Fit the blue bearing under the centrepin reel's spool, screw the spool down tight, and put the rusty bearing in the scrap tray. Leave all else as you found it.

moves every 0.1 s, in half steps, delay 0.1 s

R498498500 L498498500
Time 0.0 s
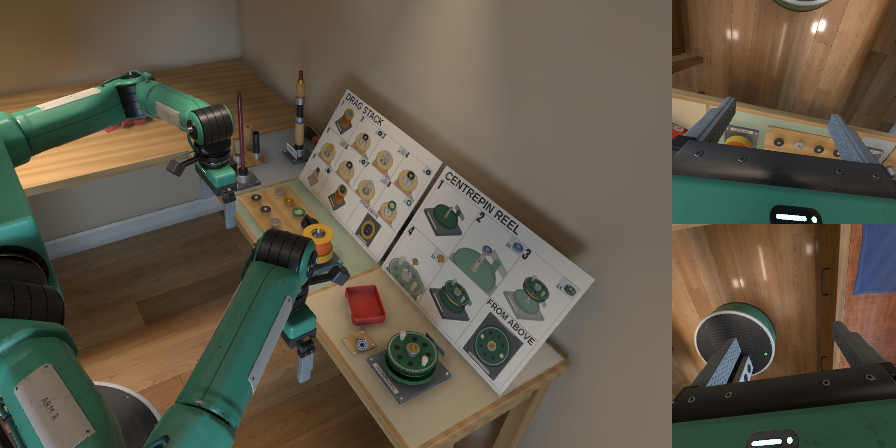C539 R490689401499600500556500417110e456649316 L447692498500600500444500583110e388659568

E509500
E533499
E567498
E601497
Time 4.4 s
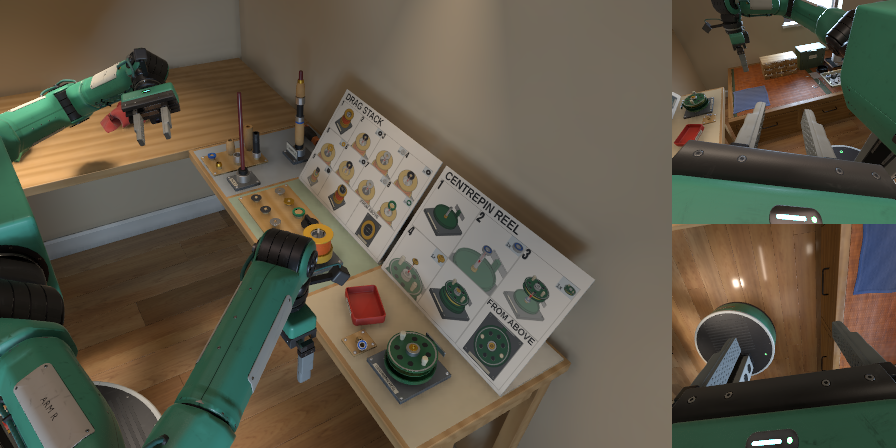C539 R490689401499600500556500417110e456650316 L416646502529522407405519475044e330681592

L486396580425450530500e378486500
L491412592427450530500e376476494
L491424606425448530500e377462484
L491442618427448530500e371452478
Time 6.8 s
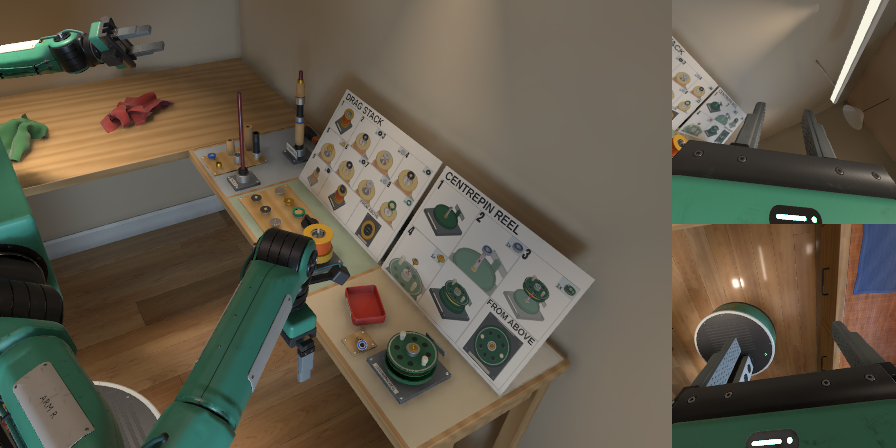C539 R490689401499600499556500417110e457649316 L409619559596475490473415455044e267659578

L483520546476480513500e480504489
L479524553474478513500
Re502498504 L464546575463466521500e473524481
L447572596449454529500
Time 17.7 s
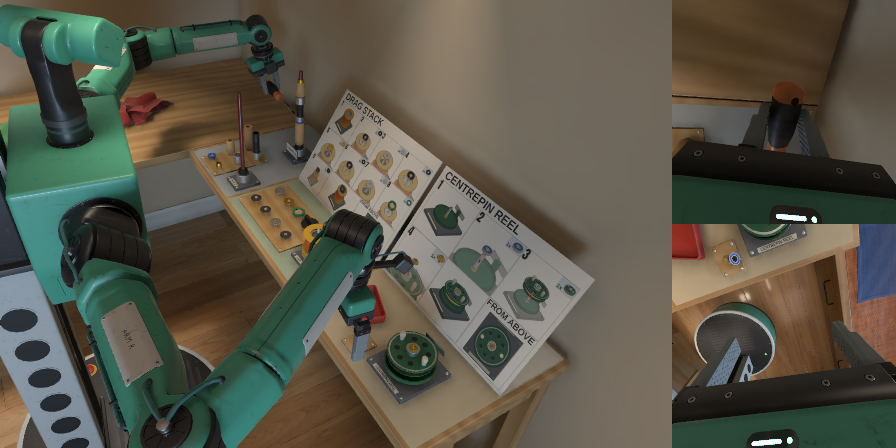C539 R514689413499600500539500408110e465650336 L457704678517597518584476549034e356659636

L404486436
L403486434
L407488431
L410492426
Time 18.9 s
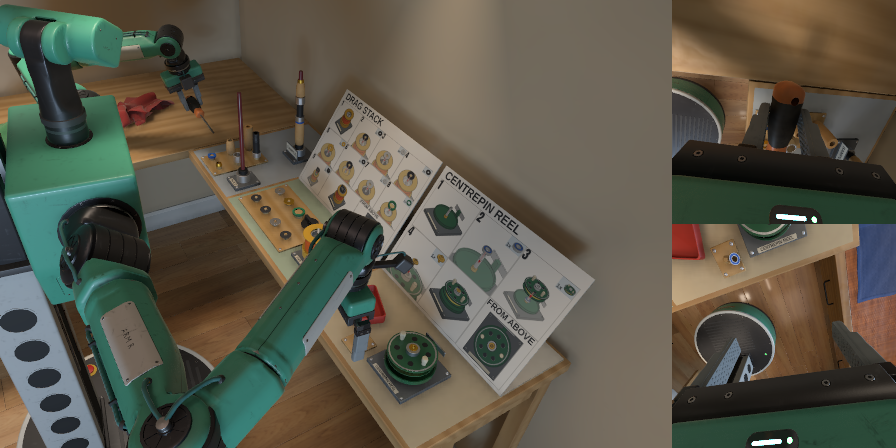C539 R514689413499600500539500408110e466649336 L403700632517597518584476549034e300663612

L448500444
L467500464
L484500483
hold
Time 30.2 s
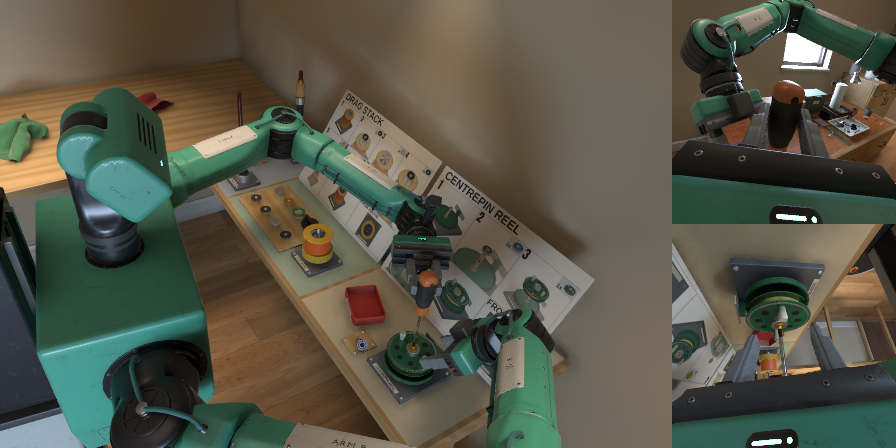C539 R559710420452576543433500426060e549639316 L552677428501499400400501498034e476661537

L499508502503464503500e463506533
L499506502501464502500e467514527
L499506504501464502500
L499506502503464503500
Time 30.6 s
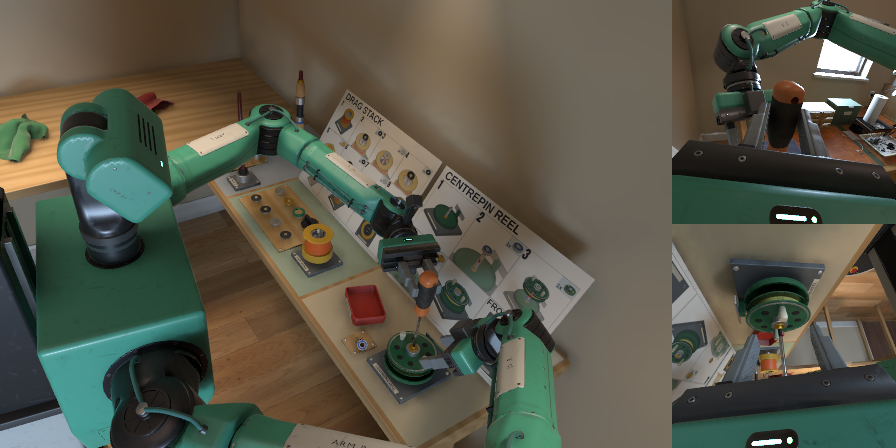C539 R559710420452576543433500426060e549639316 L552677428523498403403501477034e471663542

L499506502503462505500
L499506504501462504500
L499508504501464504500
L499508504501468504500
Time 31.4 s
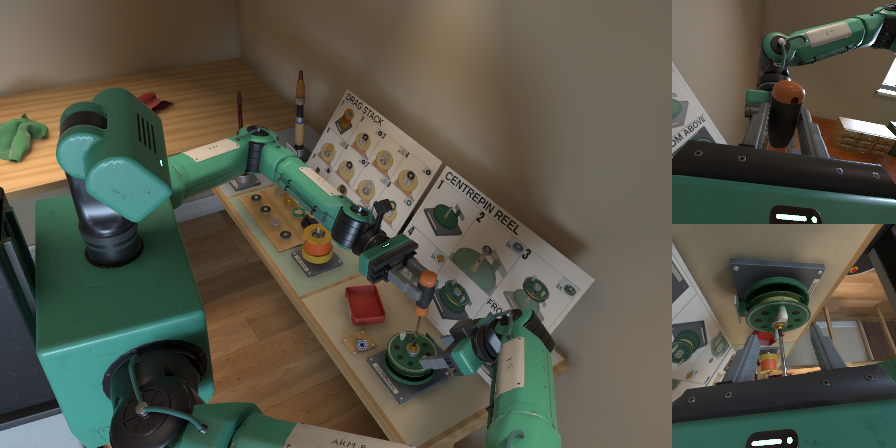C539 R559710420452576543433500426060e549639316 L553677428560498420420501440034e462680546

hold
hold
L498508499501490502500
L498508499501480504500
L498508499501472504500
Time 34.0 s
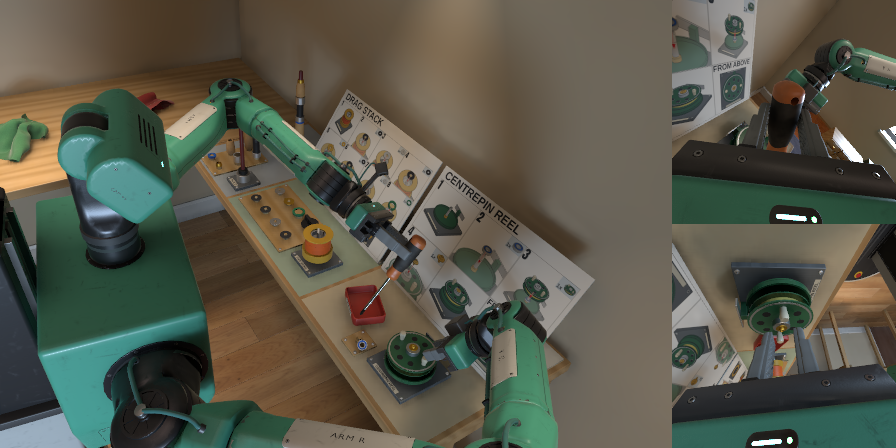C539 R558711421460582540428498431023e548634318 L547676451573532439461447425034e447652556

R480500525456536472500e497442572 L475546553478468577500
R480498525456538472500e494444586 L475548553477462575500
R480498523458538473500e494452594 L475548555478456571500
R482504518465532477500e497470585 L474552559483444564500
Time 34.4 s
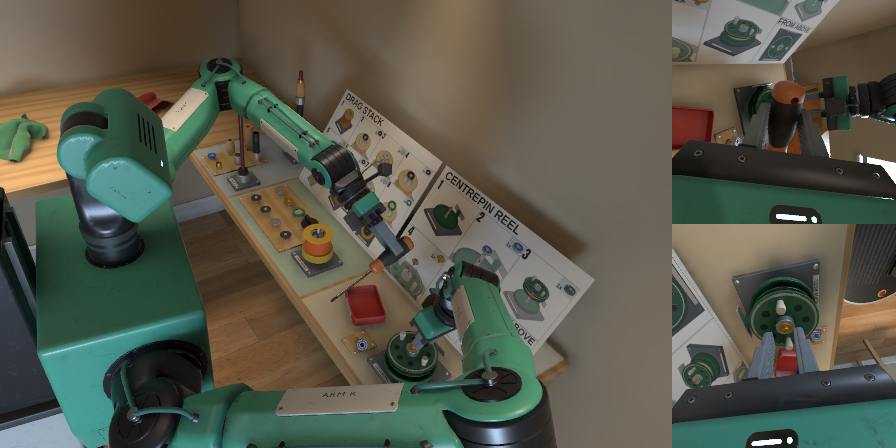C539 R555711426484597520413496452023e547620332 L543686462561560448513428432034e442642556

R486510512474524482500e496478574 L475550559489436555500
R490518505485514489500e499492552 L478550558497428545500
R496520501493514496500 L480548559501424536500
R499514498498546499500e508518509 L482548559505424533500
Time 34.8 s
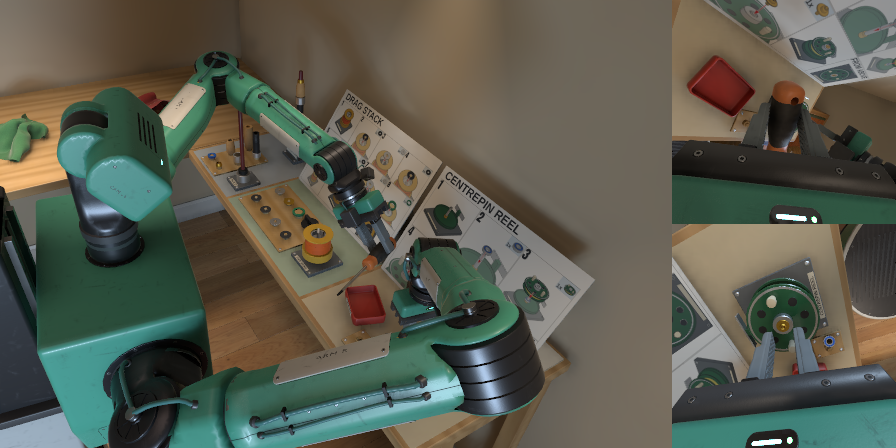C539 R552714430500600501405500469023e546615347 L537698477551580470571441462034e441637555

R499506498500586500500e505510506 L480548557505422533500
R499500498502606501500e504506501 L479548556505422531500
R498498499502612501500e501502502 L474548557505422531500
R498498499502612501500 L474552557505426531500
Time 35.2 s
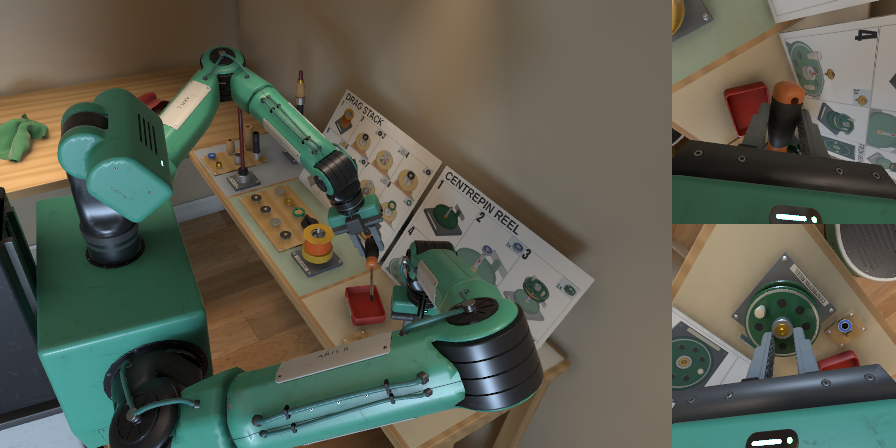C539 R552715430501600500402501519023e546616348 L534708488542591496591458501034e445634553

R498498499502612501500e502506501 L478560552506432529500
R498498499502612501500 L488574545506448523500
R499500496501610502500e506510500 L498582533502466513500e537532488
R501498498502612501500 L502568520501484504500
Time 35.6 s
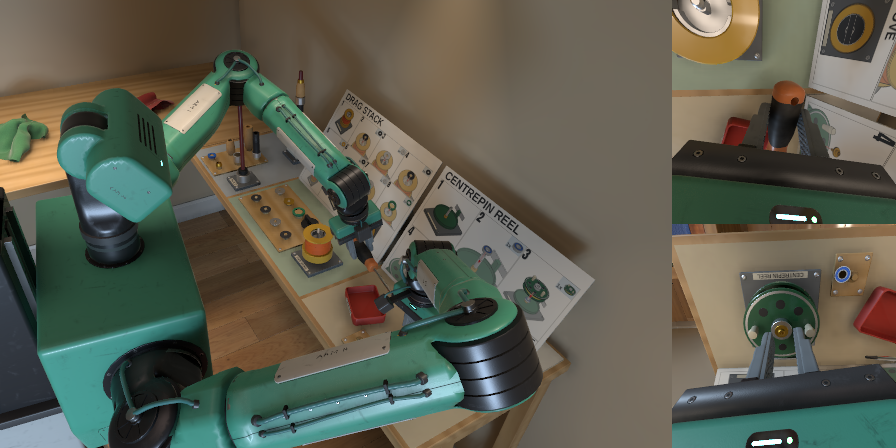C539 R552715430500600500453500588023e546616348 L530723500519597516586476545034e455638549

R499498498502614501500e504506501 L503544509
R496496499500610500500e503508503 L502518501500500500500
R496498499499610502500e506514500
R498500499502612501500e503508503
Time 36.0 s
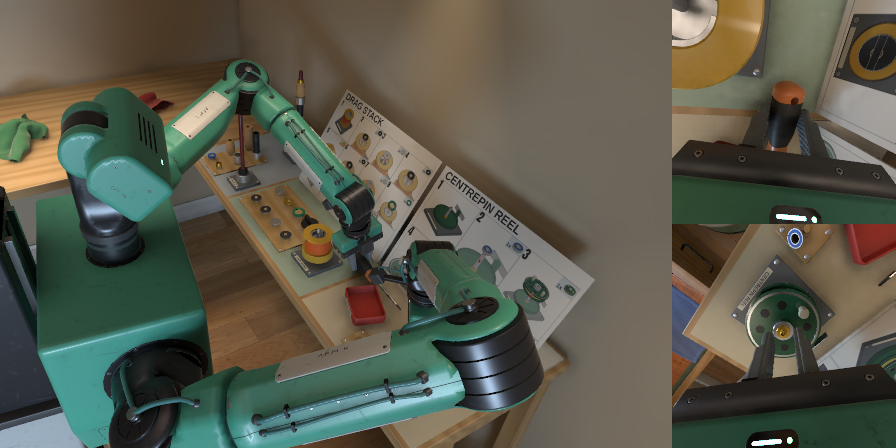C539 R552715430500600500532500595023e546616348 L531732502517597517584477550034e457641549

R501500498502612501500
R499498498502612501500
R498496499500602500500
R498496499500566500500 L498498499
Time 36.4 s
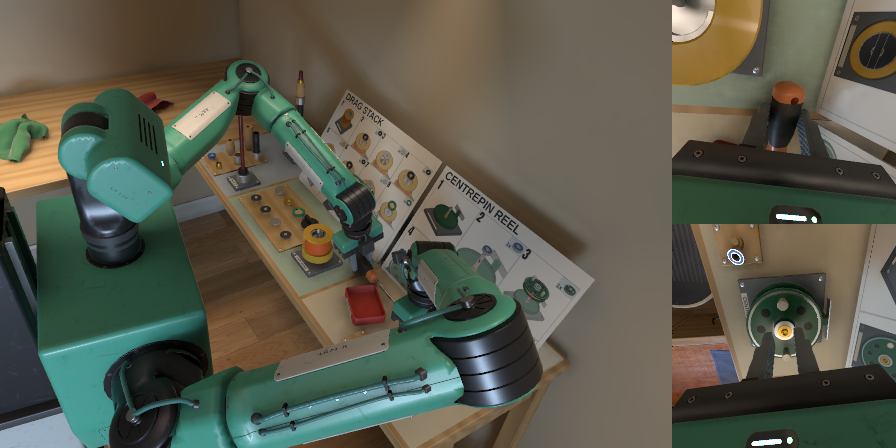C539 R552715429500600500590500543023e544613350 L531732502517597517584477550034e457641549

R498498499500526500500
hold
R499500498500500500500
hold
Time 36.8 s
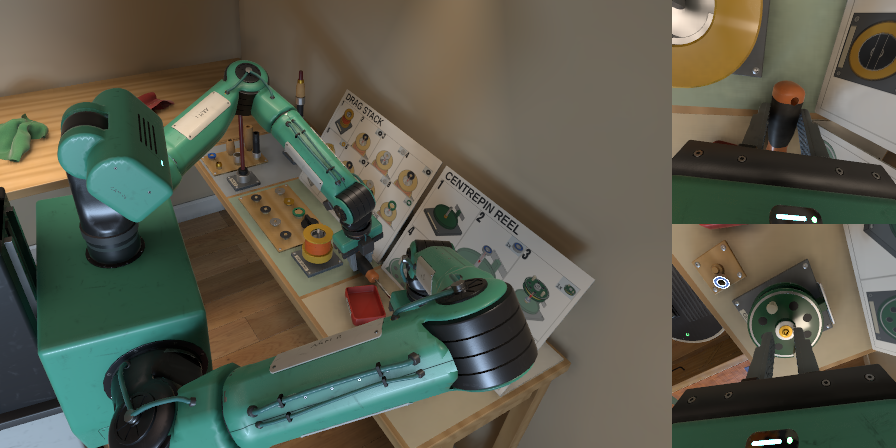C539 R552715430500600500597500524023e544612350 L531732502517597517584477549034e457641549

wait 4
R499498496 L499498496
hold
hold
hold
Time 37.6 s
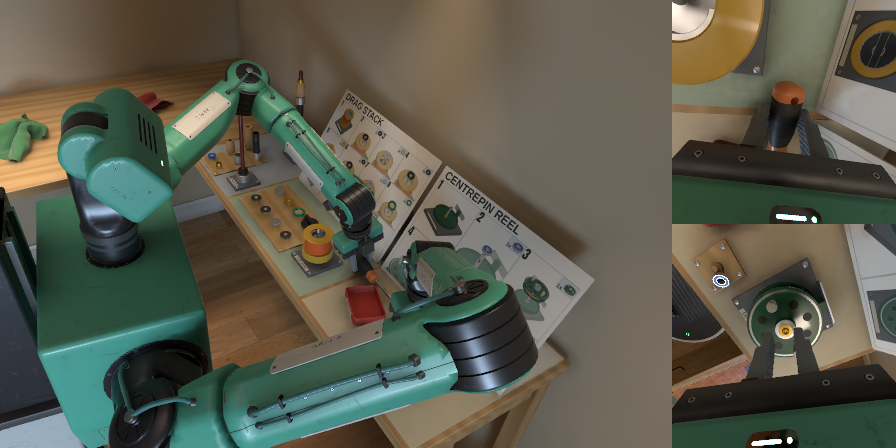C539 R552715429500600500597500525023e544612350 L531732502517597517584477549034e457641549

R501506498500502500500 L500504500
R501512498500506500500 L500510500
R500518500500508500500 L501512502
R500516500500508500500 L501510502
L500506500
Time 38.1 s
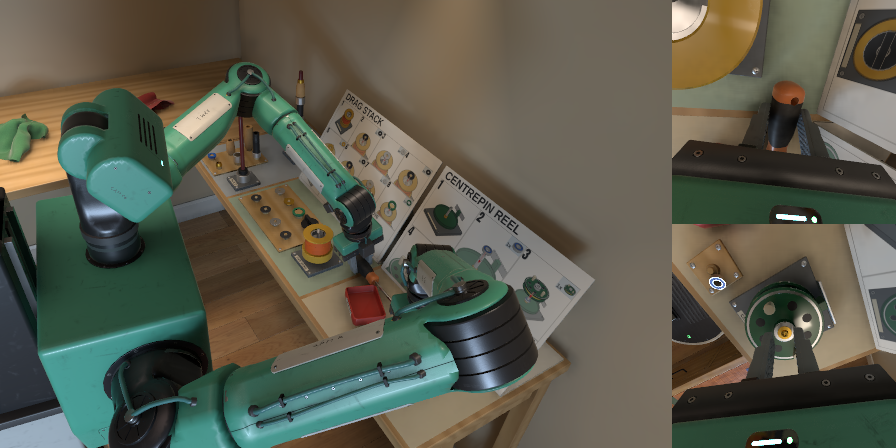C539 R552718429500600500598500521023e545613351 L532734502517597517584477549034e457642549

R498502499500500500477
R498500499500492500500
R499500498500478500500
R499498498500442500500
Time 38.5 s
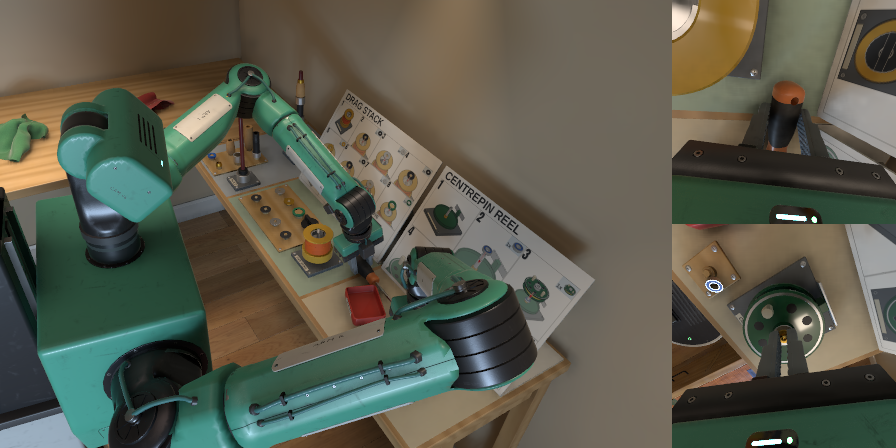C539 R552719429500600499598500521008e545613352 L532735502517597517584477550034e457643549

R499498498500408500500
R499498498500390500500
R498498499501388498500e515530486
R498498499501386498500
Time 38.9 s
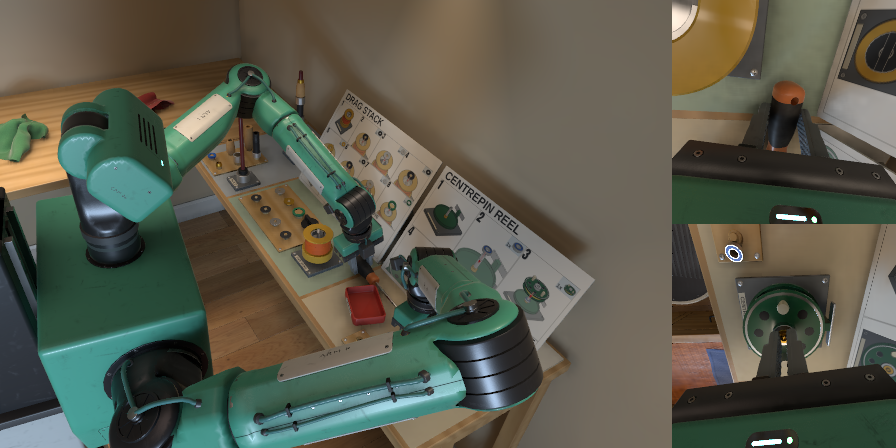C539 R552719429500600500563500577008e548620347 L532735502517597517584477550034e457642549

R498498499500384500500
R498498499500386500500e511530491
R498498499500384500500
R498500499501384498500
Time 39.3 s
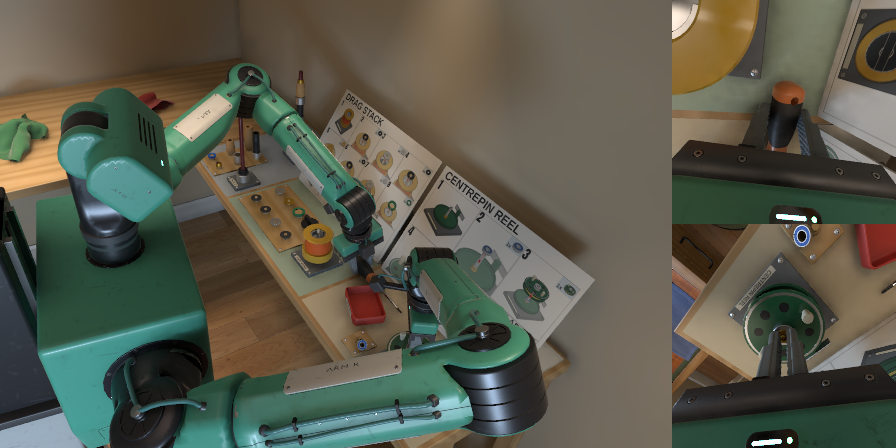C539 R552719429500600500486500599008e550625345 L532735502517597517584477550034e457643549

R498500499501384498500
R498500499500386500500e507522496
R498500499498386499500
R498500499498386499500
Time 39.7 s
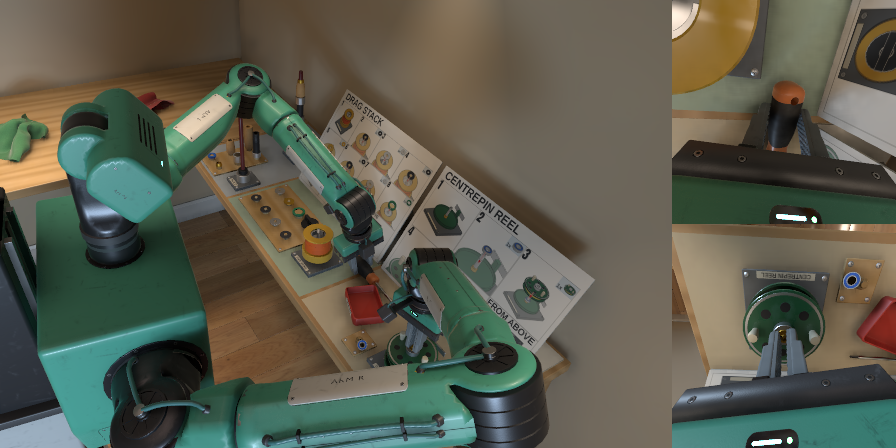C539 R552719429500600500418500557008e552630343 L532735502517597517584477550034e457643549

R498500499500384500500
R498500501500386500500e506518494
R496500501500384500500
R496500501500386500500
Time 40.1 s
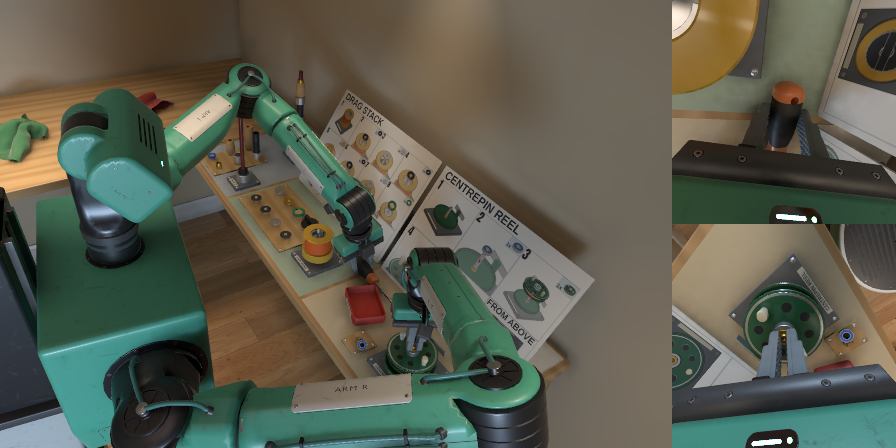C539 R553719429500600500402500479008e553634342 L532735502517597517584477549034e458642549

R496500501500384500500e506522495
R496500501500384500500
R496500501500384500500
R496500501500384500500e504516501
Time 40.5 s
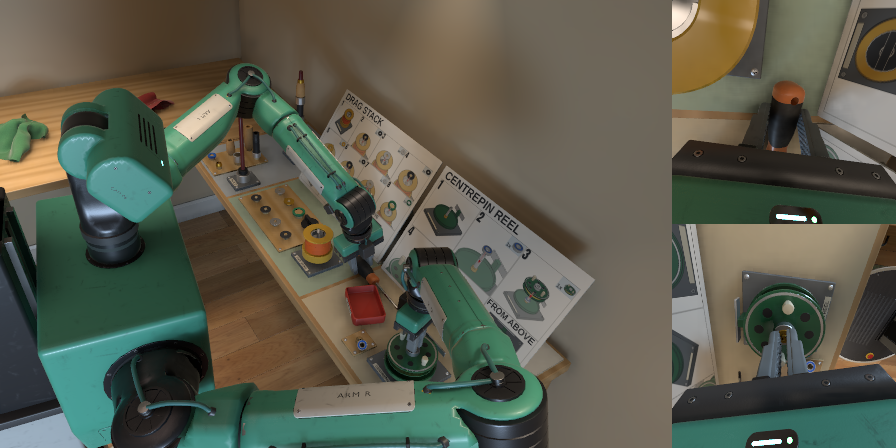C539 R553719429501600500449500414008e554638340 L532735502517597516584477549034e457642549

R496500501500386500500
R496500499498386499500
R496500499498386499500
R494500498498386501500e503514503
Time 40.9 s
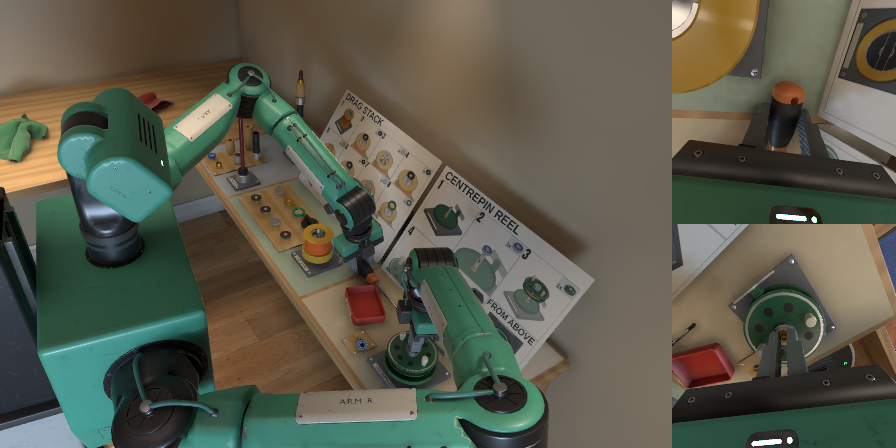C539 R553718429501600500529500404008e555641339 L532735502517597516584477549034e457642549

R494500498499386502500
R494500498500384500500
R496500499500392500515e502512501
R496500499498432499500
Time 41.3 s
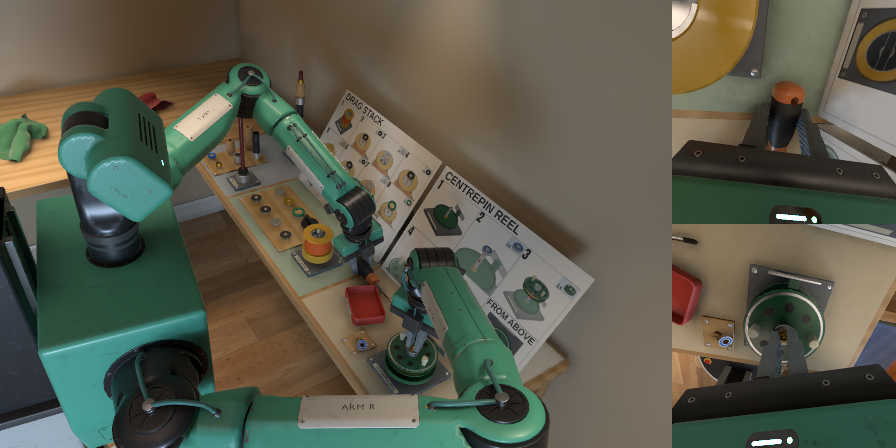C539 R553718429501600501590500456009e555643339 L532735502517597516584477549034e457642549

R496498499498474499500
hold
hold
hold
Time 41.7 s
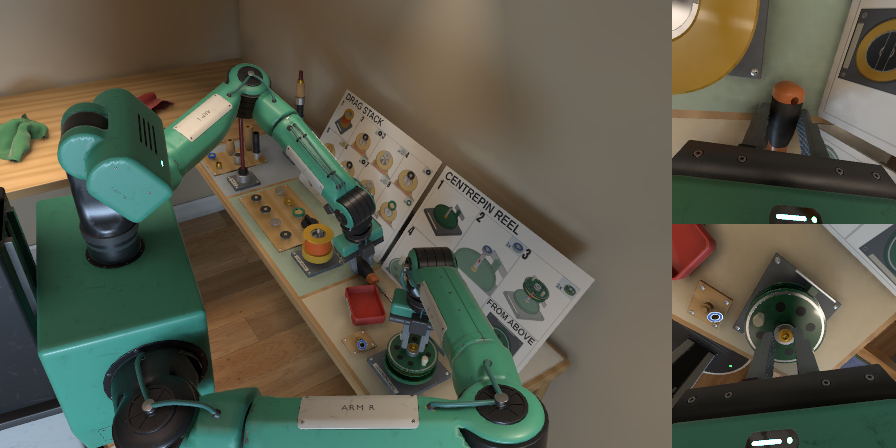C539 R552718429500600500597500476023e555643339 L532735502517597517584477549034e457643549

R500498500502544501500 L498500499502500501510
R500498500502586501500 L498500499502500501508
R499500498500606500500e499490504
R499500498499606502500
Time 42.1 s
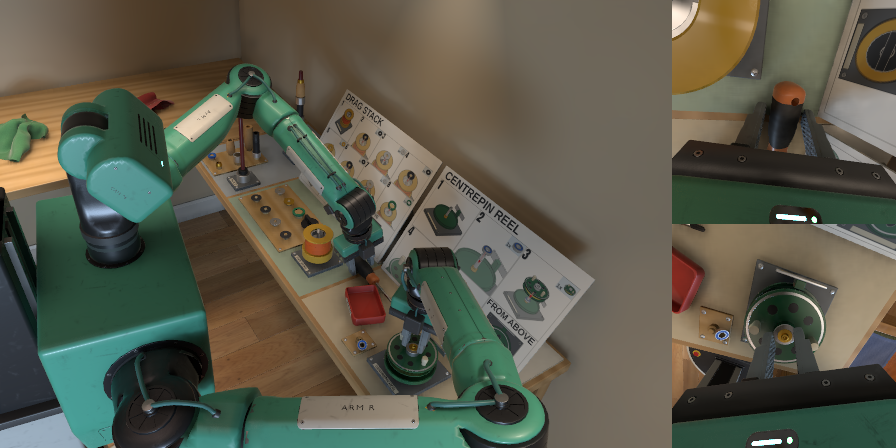C539 R552719429500600500580500440023e555642339 L532735502517597517584477549042e458643548

R498498499502606501500
R498498499502608501500e498488506 L498496499
R499498498500610500500 L497486497
R498496499500608500500 L494470494
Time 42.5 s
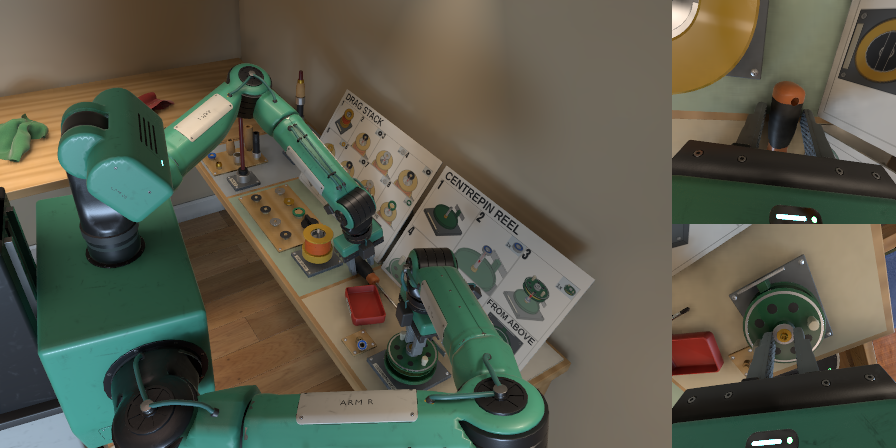C539 R552719429500600500506500400023e554639340 L531734502516597517584477549042e458642549

R498498499502608501500e498490508 L489446488
R498498499502608501500 L486422485
R499498498502608501500 L483406480498500499500e477454499
R499498498502608501500 L482404471498500501497e486452491
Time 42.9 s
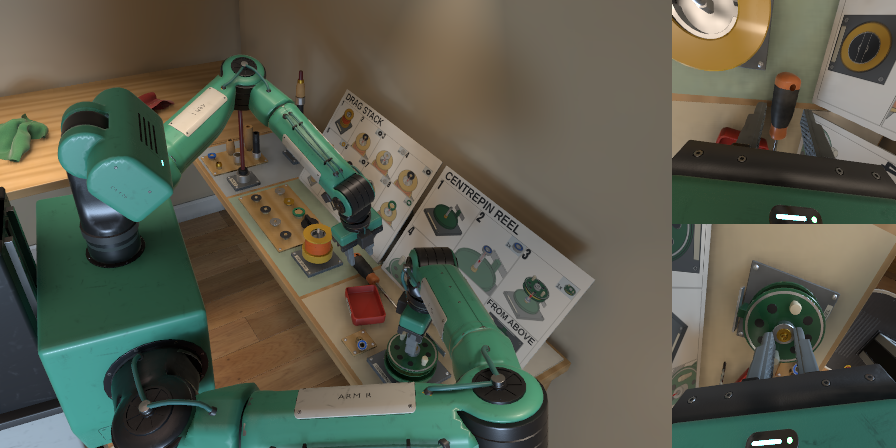C539 R552719429500600500442500418023e554637341 L529722500517597517584477549042e455638549

R498498499500608500500 L483420453493500508500e502462486
R498498499500608500500 L487442433488500513500e524476478
R501500498502606501500 L494472419482500518500e542492473
R501498498502608501500 L497490413479500521500e551504470
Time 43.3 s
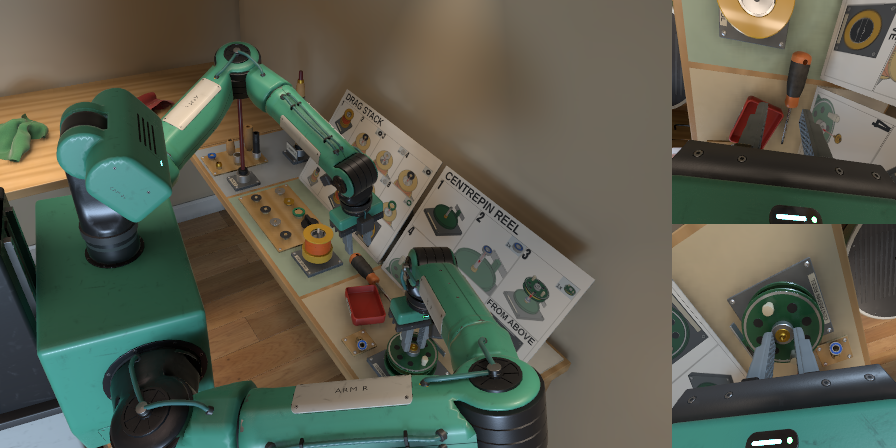C539 R552719429500600500402500482023e553634342 L527708489511599511585485551039e454629547

R499498498502608501500e495482509 L497498428484500518500
R498498499500608500500 L497498455491500510500
R498496501500608500500 L496498478494500505500
R498498499500608500500e495482511
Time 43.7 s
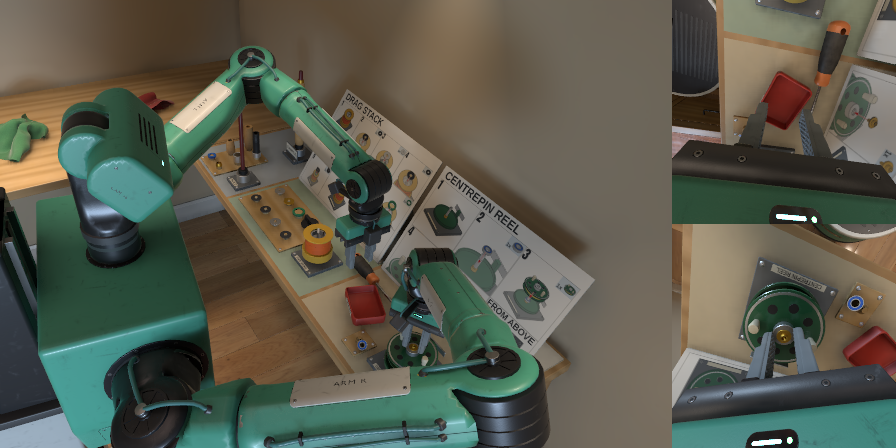C539 R552719429500600500423500564023e552629343 L526707476500600501586500551039e463629541

R498498499502608501500
R498498499502608501500
R499498498502608501500e492478512
R499500498500608500500
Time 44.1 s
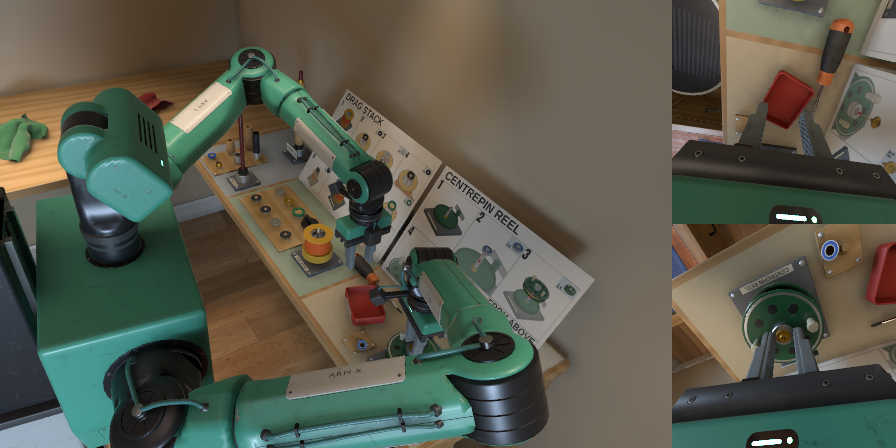C539 R552719429500600500490500599023e550625345 L526707476500600500586500551039e463630541

R498498499500606500500
R498498501502600501477
R501498498502558501500
R498498499500504500500
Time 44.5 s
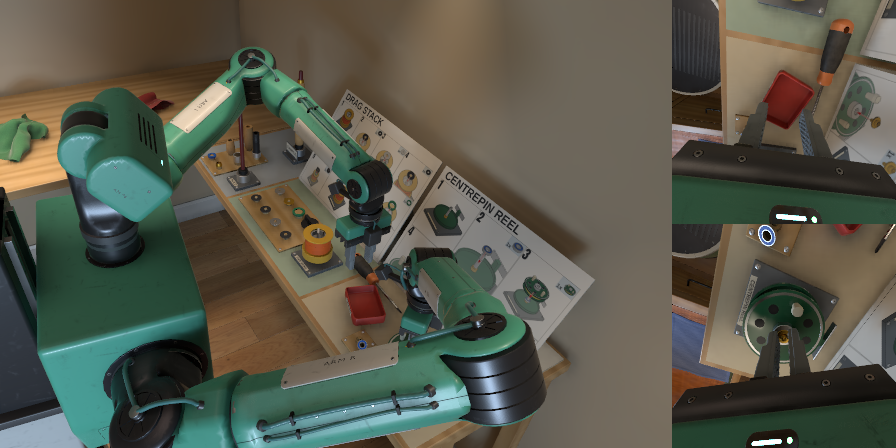C539 R552719429500600501551499586008e548621347 L526707477500600500586500551039e463630541

R498498499498448499500e504512499
R498498499498408499500
R498498499500388500500
R498498499500384500500e512528489
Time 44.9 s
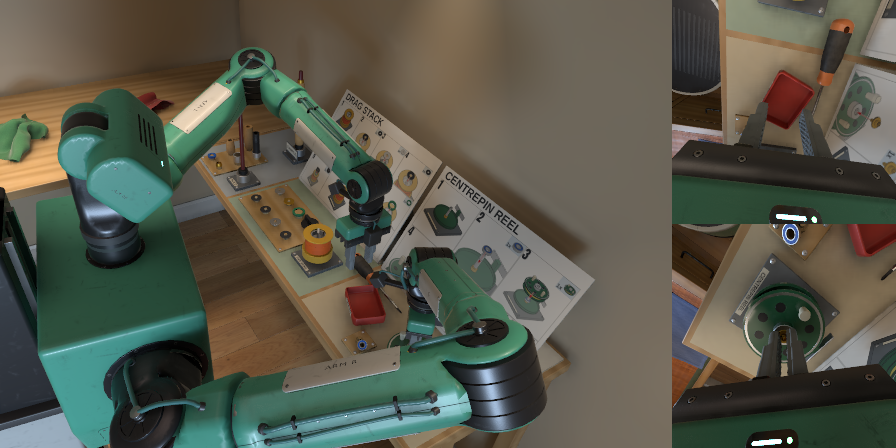C539 R552719429500600500498500600008e550624345 L526707477500600500586500551039e463630541

R498498499500386500500
R498498499501386498500
R498498499501384498500e509526492
R498498499500384500500
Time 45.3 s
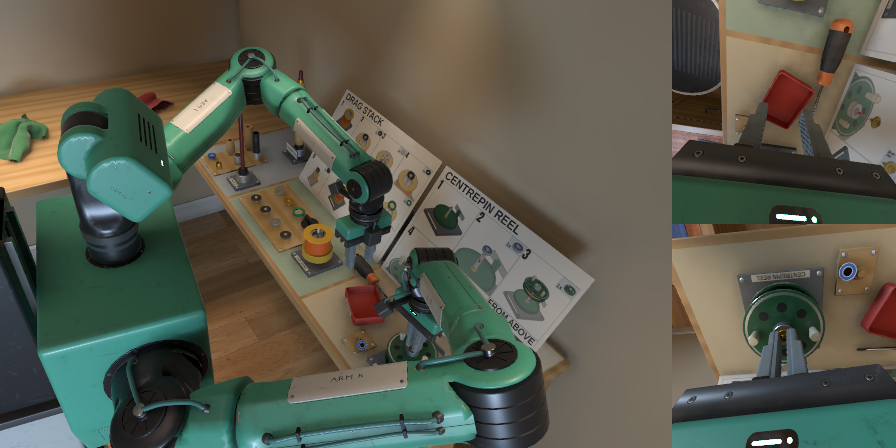C539 R552719429500600500425500567008e552629343 L526707476500600500586500551039e463630541

R498500499498384499500
R498500501500386500500e507524498
R498498501500384500500
R498498501500386500500
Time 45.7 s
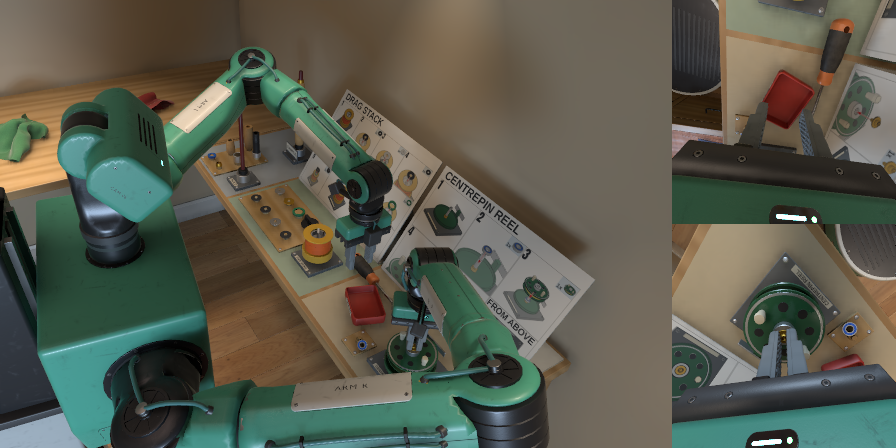C539 R553718429500600500400500490008e553633342 L526707476500600500586500551039e463630541

R496500501501384498500e505518497
R496500501501384498500
R496500501500384500500
R496500501499384502500e504518499
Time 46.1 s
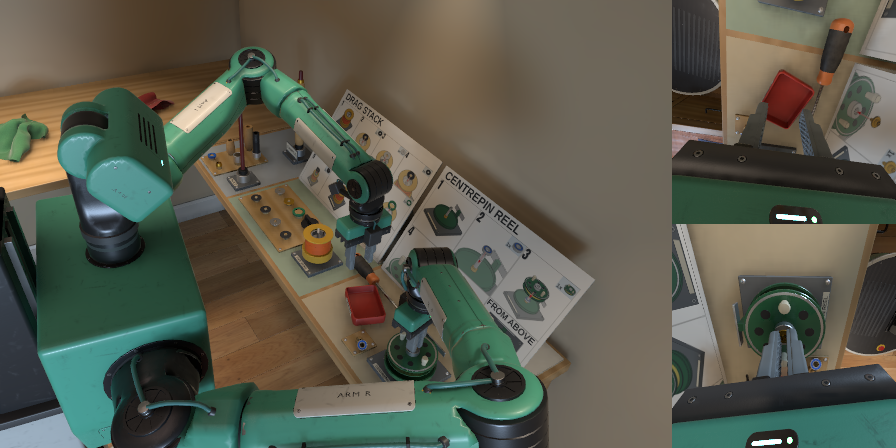C539 R553718429501600500440500420008e554637340 L526707476500600500586500551039e463630541

R496500501500384500500
R496500501500386500500
R496500499498386499500
R496500499498384499500e502512499
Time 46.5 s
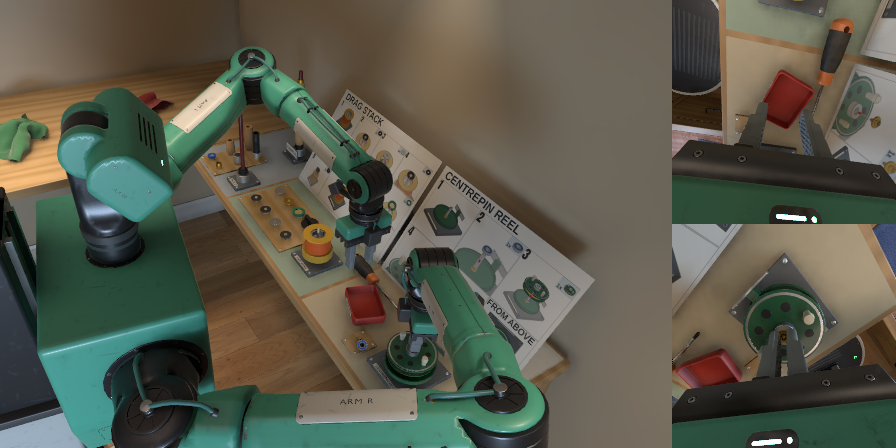C539 R553718429500600500519500402008e554640340 L526707476500600500586500551039e463630541

R496500499500384500500
R496500499500384500500
R496500499498384499500e503514503
R496500499498394499515
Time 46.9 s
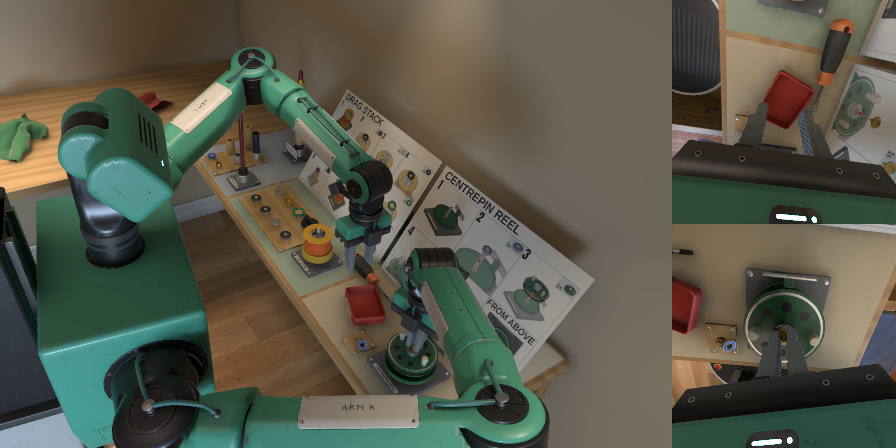C539 R553718429500600500585500447008e555642339 L526707477500600500586500551039e463630541

R496500499498432499500
R498498499500472500500
R498498499
hold
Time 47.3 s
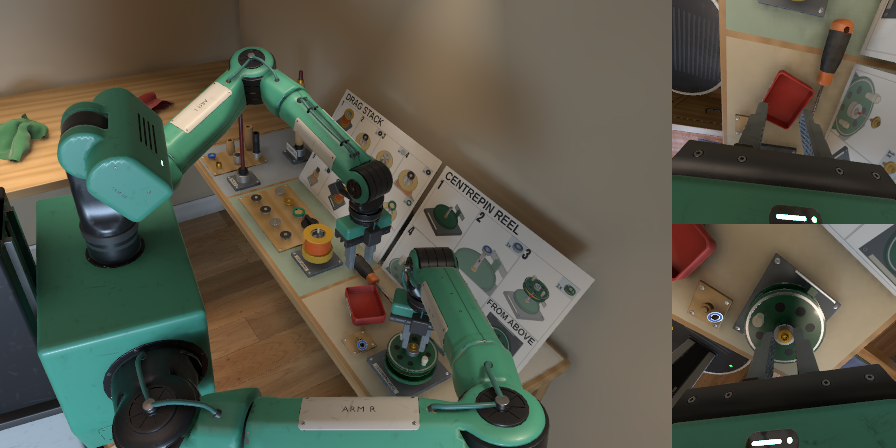C539 R552719429500600500597500476023e555643339 L526707477500600500586500551039e463630541

hold
hold
R498498499500544500500
R498498499500586500500e498490506
R498498499500606500500
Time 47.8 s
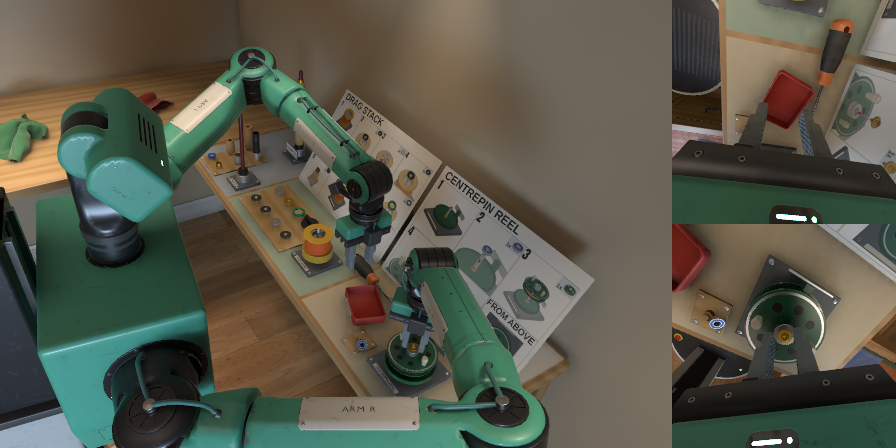C539 R552719429500600500586500449023e555642339 L526707476500600500586500551039e463630541

R498498499500608500500
R498498499502608501500e499490504
R501498498502608501500
R499498498500608500500
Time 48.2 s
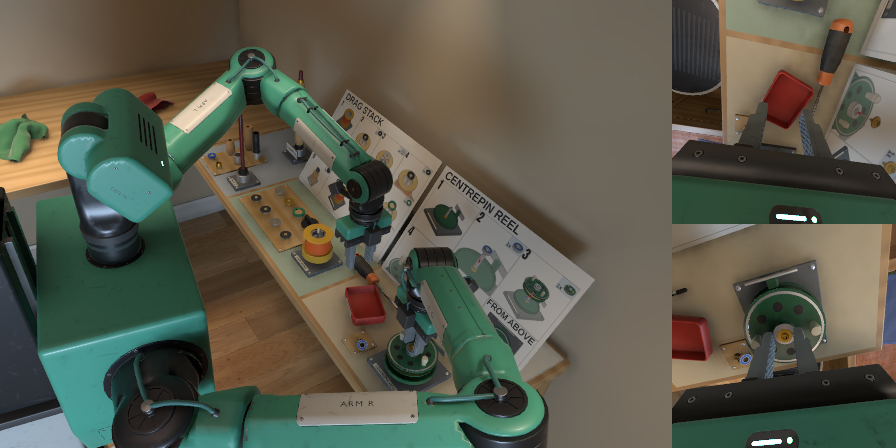C539 R552719429500600500526500403023e554640340 L526707477500600500586500551039e463630541

R498498499500608500500e498490506
R498498499502606501500
R498498499502608501500e497486503
R498498499502608501500
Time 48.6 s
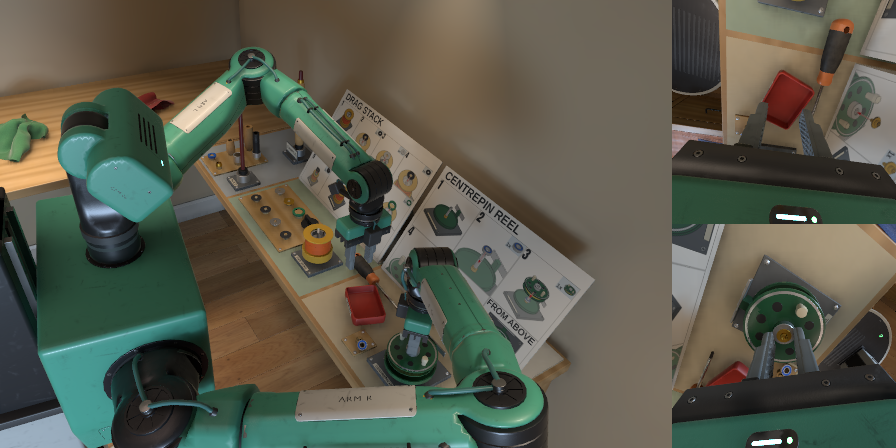C539 R552719429500600500451500413023e554637340 L526707476500600500586500551039e463630541

R498498499500606500500
R498498499500608500500e498486508
R498498499502608501500
R498498499502608501500
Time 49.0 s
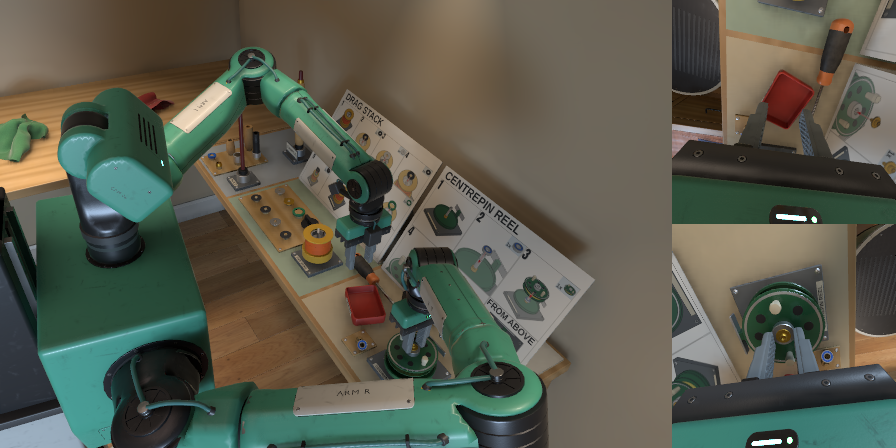C539 R552718429500600500404500472023e553634341 L526707477500600500586500551039e463630541

R499498498500606500500e495484509
R500496500500608500500
R498498499502608501500
R498498499502608501500e495482509
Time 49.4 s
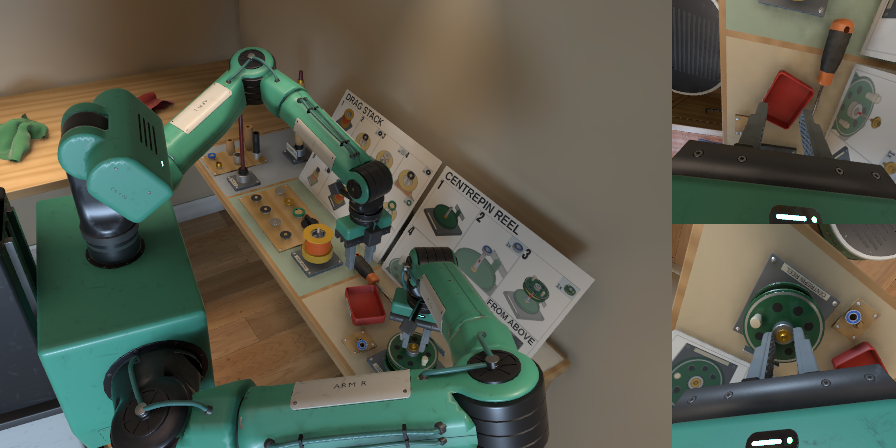C539 R552718429500600500412500547023e552631342 L526707477500600500586500551039e463630541

R499498498500606500500
R498498499500608500500
R498500499502606501500
R500498500502606501500e492478512
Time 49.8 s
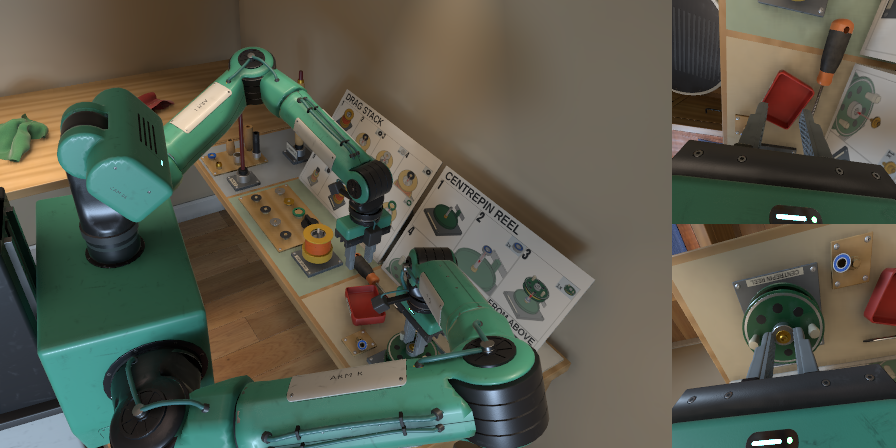C539 R552719429500600500460500592023e551627344 L526707477500600500586500551039e463630541

R499498498500608500500
R498496499500608500500
R498498499502598501477
R501498498502556501500
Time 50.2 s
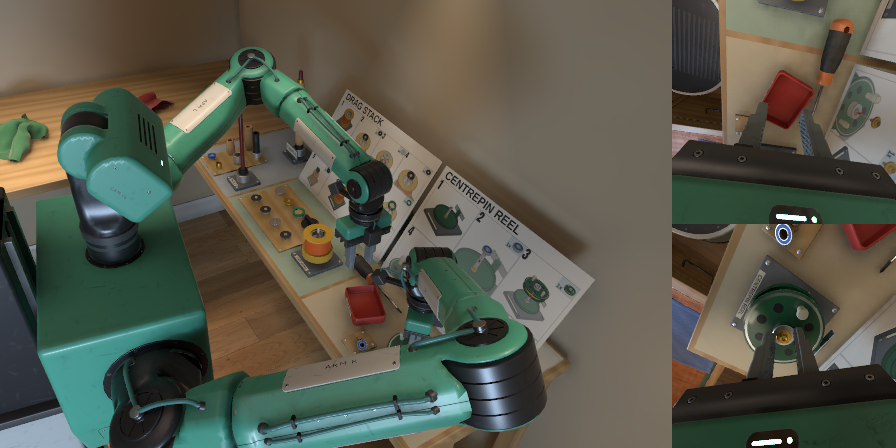C539 R552718429500600500542500591009e549621346 L526707477500600500586500551039e463630541

R499500498500504500500
R498500499498448499500
R498500499498408499500e510522495
R498500499500390500500
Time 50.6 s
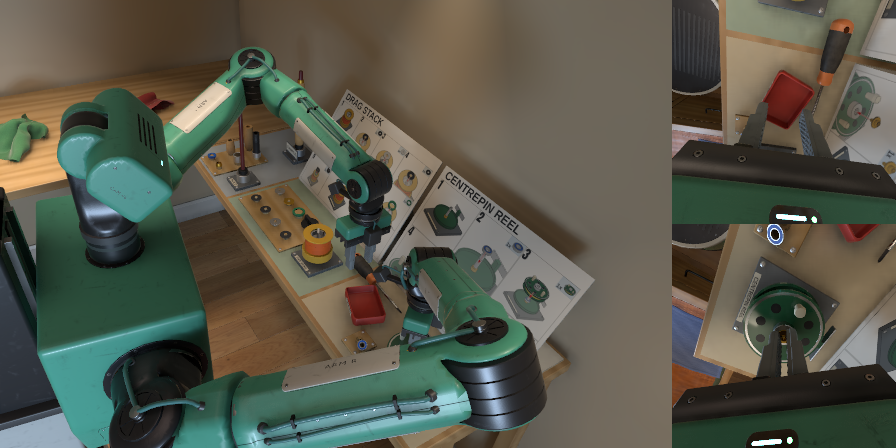C539 R552718429500600500518500598008e550623346 L526707476500600500586500551039e463630541

R498500499500384500500
R498500499500384500500e509526492
R498500499500384500500
R498500499501384498500
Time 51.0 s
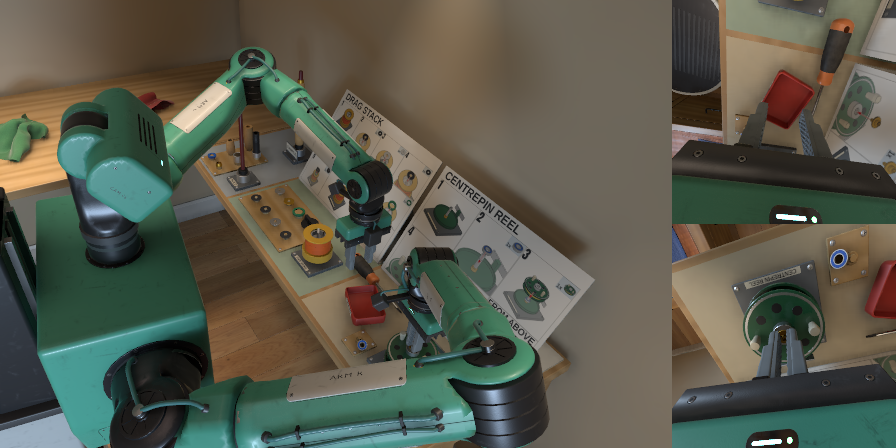C539 R552718429500600500439500580008e551628343 L526707476500600500586500551039e463630541

R498500499501386498500
R498500499500384500500e507522498
R498500501498386499500
R498500501499384498500
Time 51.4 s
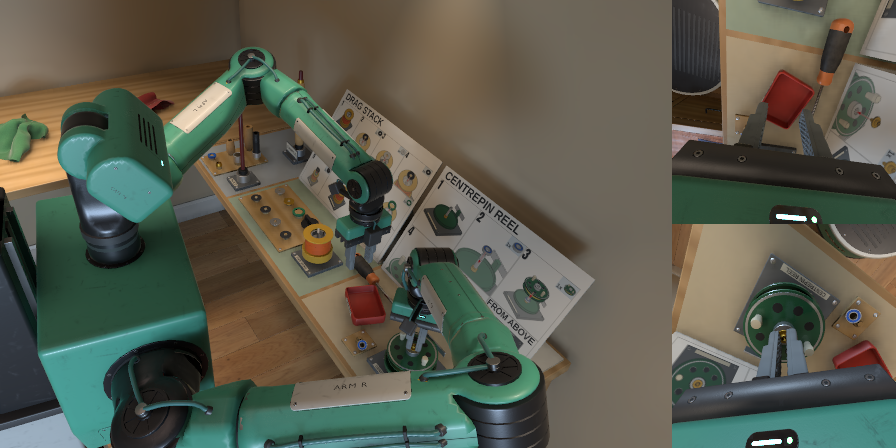C539 R552718429500600500400500510008e553632342 L526707476500600500586500551039e463630541

R498500501500384500500
R496500501500384500500e506520495
R496500501500386500500
R496500501500384500500
